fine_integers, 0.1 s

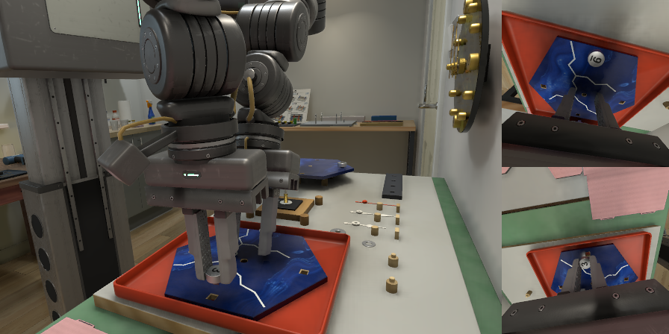R 532 -168 63, 1 3 -100, -97 -25 -1, 17. L 511 -82 47, 6 -32 -94, 98 18 0, 36. Base. Camera 737 -382 234, -57 79 -22, 82 57 -5
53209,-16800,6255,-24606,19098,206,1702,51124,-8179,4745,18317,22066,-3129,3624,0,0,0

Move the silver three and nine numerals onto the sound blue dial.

52789,-15498,6025,-25519,15821,783,0,50288,-4892,4680,19255,23196,-1559,3624,-14,2,5
